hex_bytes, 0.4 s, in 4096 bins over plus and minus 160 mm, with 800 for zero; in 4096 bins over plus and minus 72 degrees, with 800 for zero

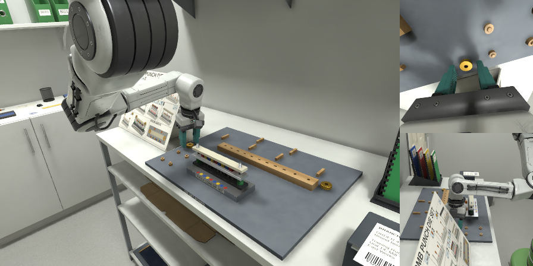R -69 406 860, -12 97 19, -86 0 -51, 46. Base. Camera 443, -3 40 92, 100 7 0

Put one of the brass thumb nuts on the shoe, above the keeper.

80B80A845800800800EE0800800800
